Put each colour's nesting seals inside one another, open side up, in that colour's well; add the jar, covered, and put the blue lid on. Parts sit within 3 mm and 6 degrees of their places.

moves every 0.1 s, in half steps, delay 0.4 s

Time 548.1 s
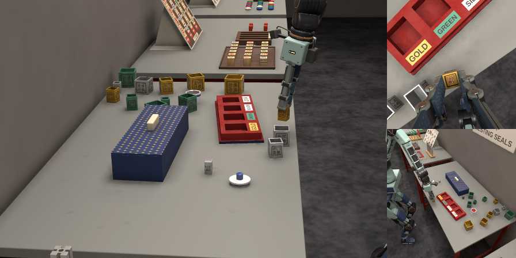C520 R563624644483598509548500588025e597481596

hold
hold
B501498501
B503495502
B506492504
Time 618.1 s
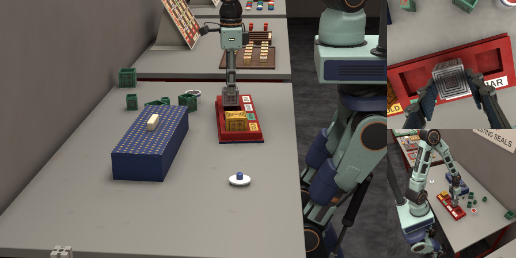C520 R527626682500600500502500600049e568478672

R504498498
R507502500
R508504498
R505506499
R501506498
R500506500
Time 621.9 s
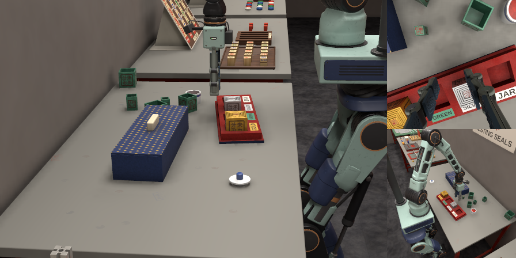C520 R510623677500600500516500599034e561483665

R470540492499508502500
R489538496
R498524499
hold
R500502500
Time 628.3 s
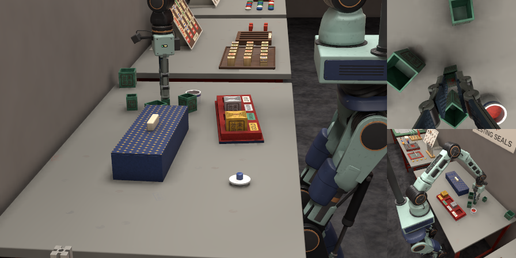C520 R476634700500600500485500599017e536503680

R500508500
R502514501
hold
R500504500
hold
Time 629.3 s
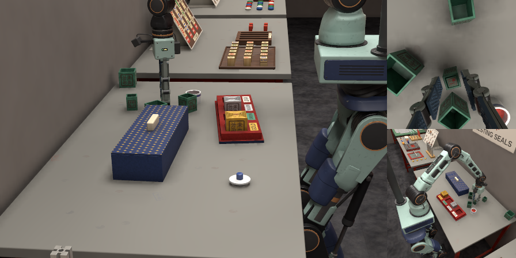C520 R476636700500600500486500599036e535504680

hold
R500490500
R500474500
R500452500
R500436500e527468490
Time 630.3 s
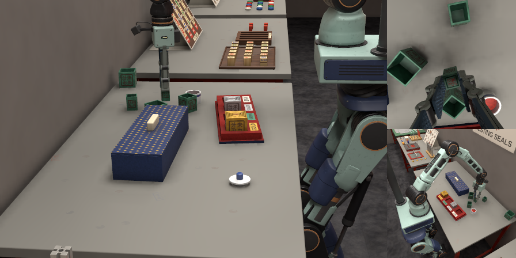C520 R476624701500600500486500599025e541497679

hold
hold
B504500500
B515500500
B526500500
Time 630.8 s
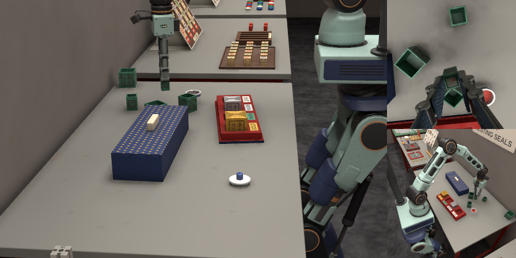C520 R476619701500600500486500599025e543495678

B528500501
B518500501
hold
hold
hold
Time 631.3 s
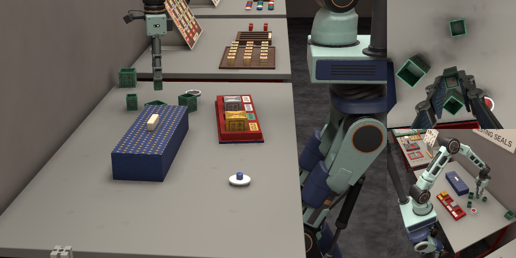C520 R467619702500600500486500599025e534495679

hold
hold
R486498504500502500500
R472498509500504500500
R451500515500506500500
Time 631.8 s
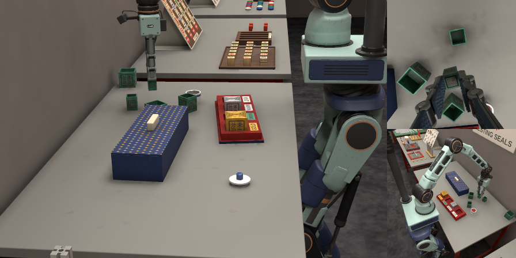C520 R466619702500600500486500599025e533495679

R440498518500508500500
R439500517499508502500
R444504516501508503500
R462510513501506503500
R480512507
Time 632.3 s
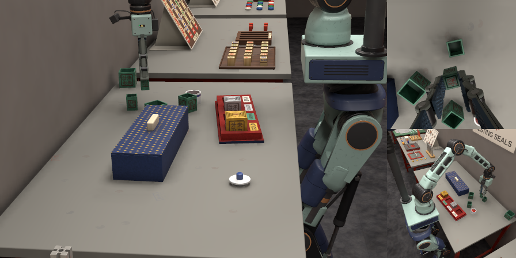C520 R457619705501600500490500599025e527501681

R491508504
R497504501
hold
hold
hold
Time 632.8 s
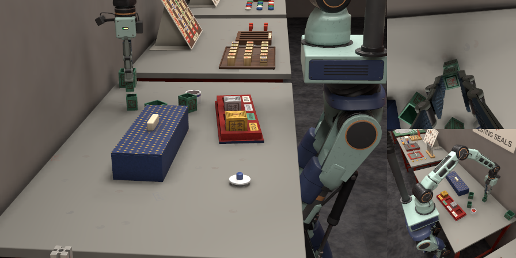C520 R448621707500600500494500600025e522508683

hold
R504502500
R506504501
R509506501
R504508500
R502510501
R500510500
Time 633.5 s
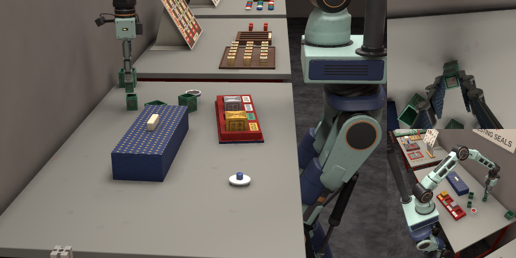C520 R448622707500600500494500600025e522509683

R500510500
R500510500
R500506500
hold
hold
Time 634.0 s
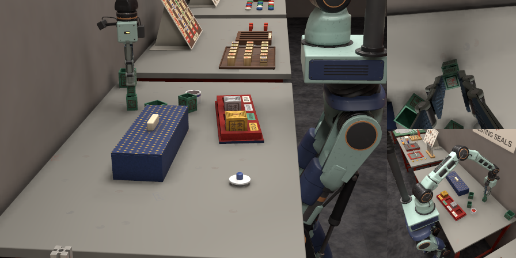C520 R449625707500600500494500600025e521510683

R500506500
R500512500
R500518500
R501518498
R501520498
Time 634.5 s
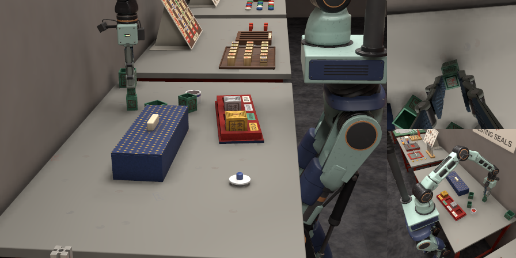C520 R449627707500600500494500600025e521510683

R500518500
R500512500
R500508500500500500520
hold
hold
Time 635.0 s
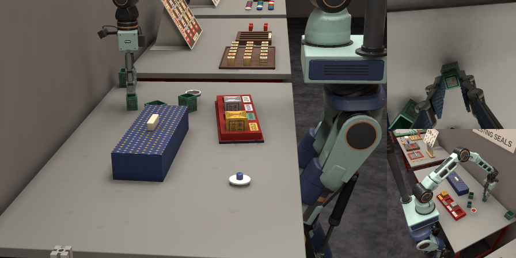C520 R449632707500600500494500600025e519513684

hold
hold
R500508500
R500514500500500500460
R500512500500500500460
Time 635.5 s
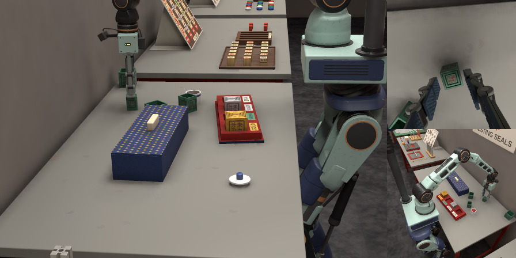C520 R449633707500600500494500600045e519514684

R500504500500500500460
R500500500500500500461
hold
hold
R503496499
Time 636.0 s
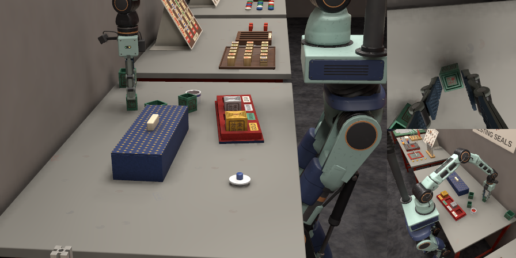C520 R449635707500600500494500600034e518515684

R508482498500496500500
R515464498500492500500
R536454494500482500500
R560452489500472500500
R576454485500466500500e552430491
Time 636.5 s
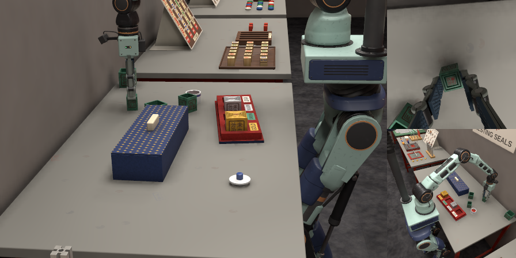C520 R450635707500600500493500600033e518514684

R582458483501464498500e555436493
R581464485501464498500e557442499
R581466485499462497500
R581466485499462497500
R579470484501464498500
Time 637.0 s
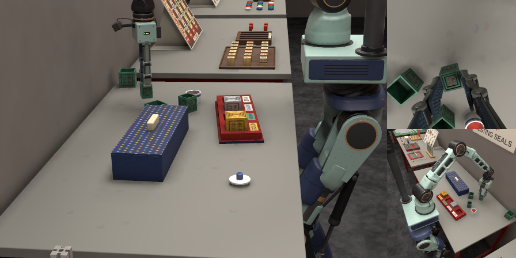C520 R466623704499600500468499595033e531497682

R572480485501468498500
R560496489501472498500
R539512493499482497500
R521520496498490499500
R507516500
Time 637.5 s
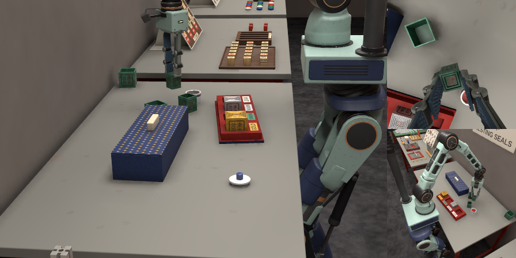C520 R487616700499600500438499579033e548483683

R502508501
hold
hold
hold
R500498500
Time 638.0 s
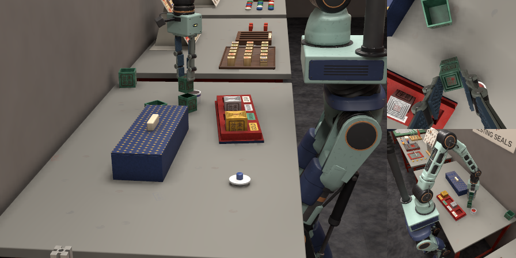C520 R493619699500600500431500573033e549482685

R503502502
R508506502
R506508501
R503508499
R502508501
R502508501
R500508500
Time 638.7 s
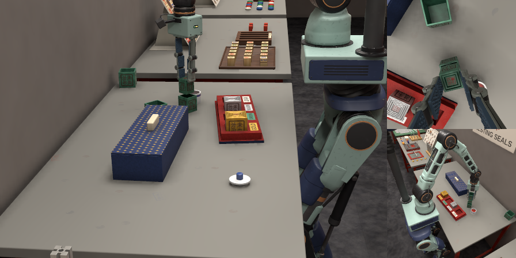C520 R494621699500600500431500573033e548483685

R500508500
hold
hold
hold
R500504500
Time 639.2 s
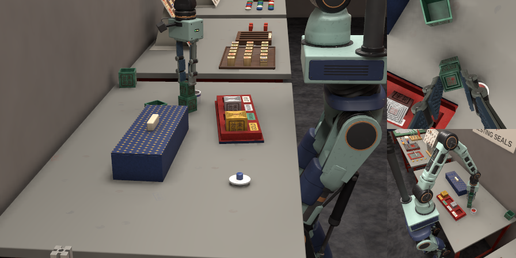C520 R494624699500600500431500573033e546484685

R500512500
R500518500
R500520500
R500522500
R500522500
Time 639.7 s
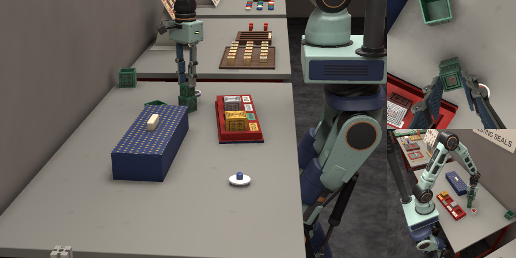C520 R494626699500600500431500573033e545485685

R500514500
R500508500500500500520
hold
hold
hold
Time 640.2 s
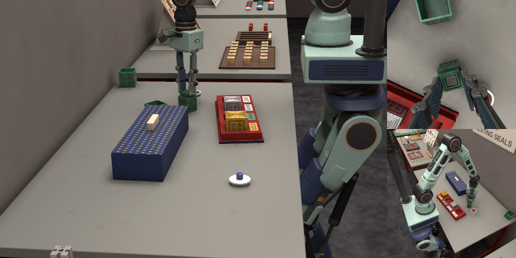C520 R494632699500600500431500573033e541488686

hold
hold
R501502498
R501508498
R500514500
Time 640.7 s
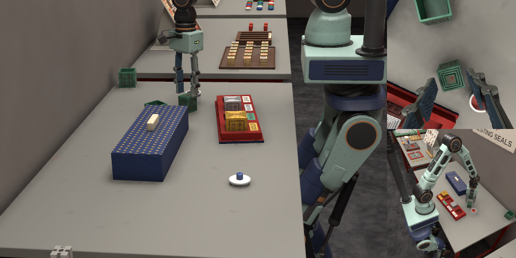C520 R494632699500600500431500573053e541488686

R499512502
hold
hold
R501500498500500500460
R501500498500500500460
R500500500500500500460
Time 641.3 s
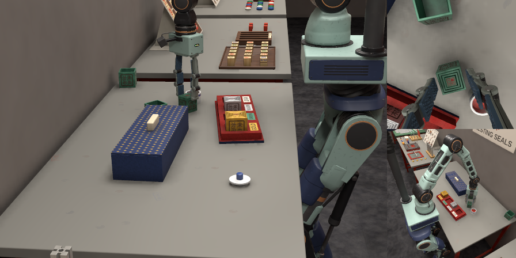C520 R494634699500600500431500573053e539489686

R500500500500500500460
R500500500500500500490
R500500500500500500490
R500496500500500500490
R498482499
R497464498
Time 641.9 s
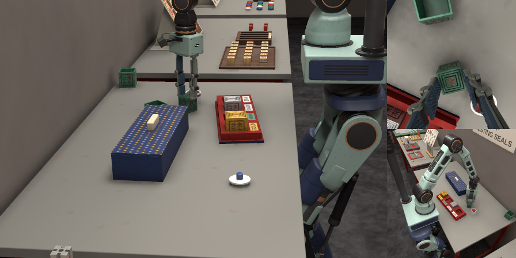C520 R494634699500600500431500573041e539489686

R486442489
R476428479500502500500
R457428463500504500500
R442442452500504500500
R433460444502506501500
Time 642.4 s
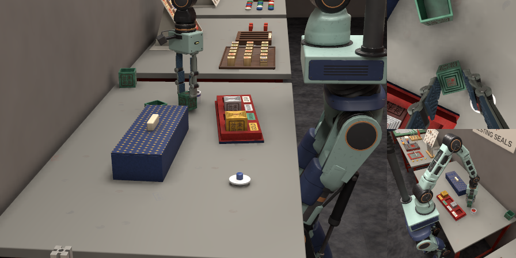C520 R493630699500600500431500573041e543486685

R431472440501506503500e478518463
R439484445499504502500
R449494453499504502500
R466506471
R481514484499502502500
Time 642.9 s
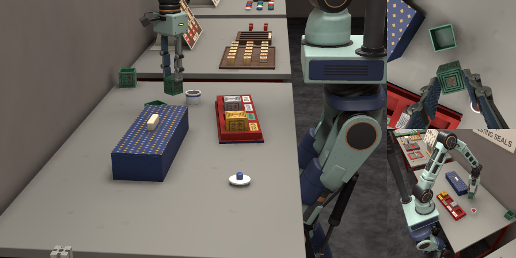C520 R481616689501600500434500575041e545485679

R495512497
R497502501
hold
hold
hold
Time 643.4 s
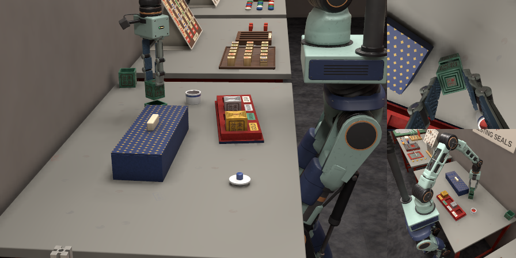C520 R469617678501600500436500577041e538491674

R502498501
R505502503
R507504504
R505506503
R502506501
R500508500
R500506500
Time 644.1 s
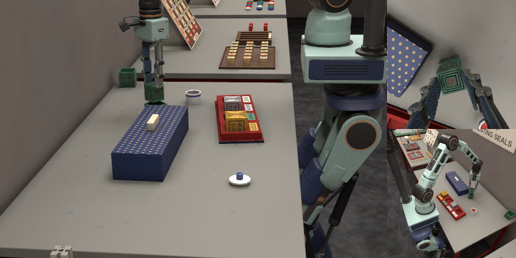C520 R470619679500600500436500577041e537492674

R500506500
R501504498
hold
hold
hold
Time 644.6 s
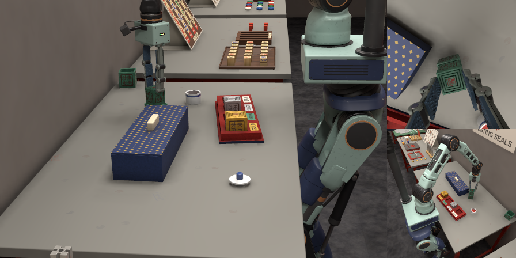C520 R470621679500600500436500577041e536493674

hold
R502502501
R502510501
R500518500
R500522500
R500524500
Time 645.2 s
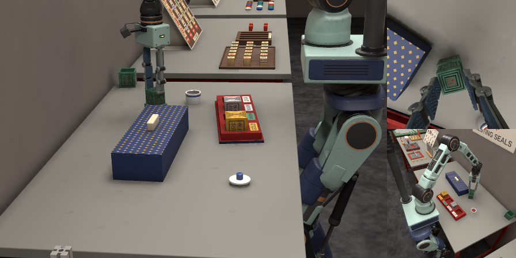C520 R470623679500600500436500577041e536493674

R500524500
R500514500
R500508500500500500520
hold
hold
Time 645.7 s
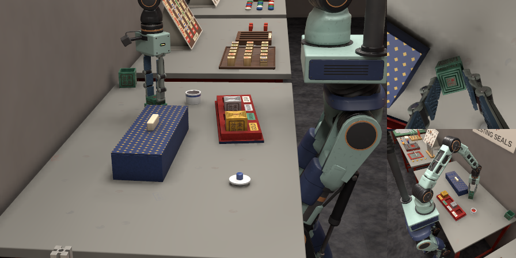C520 R470630679500600500436500577041e532497674

hold
R502502501499500502500
R503506502493500508500
R503508502486500515500
R504508505483500520500
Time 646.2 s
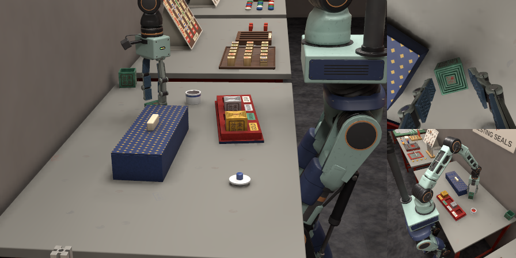C520 R470631679500600500436500577061e531498674

R502508504484500519500
R502504501491500511500
R500500500
hold
R500500500500500500460
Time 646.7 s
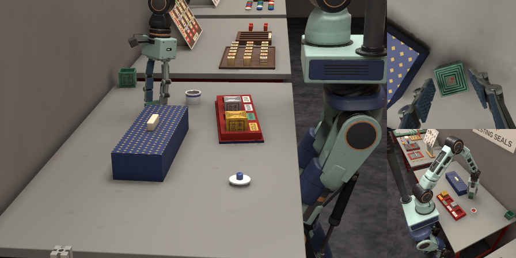C520 R471633680487599489436500577061e534494684

R500502500500500500460
R500500500500500500460
R500500500500500500460
R499500502500500500490
R499500502500500500490
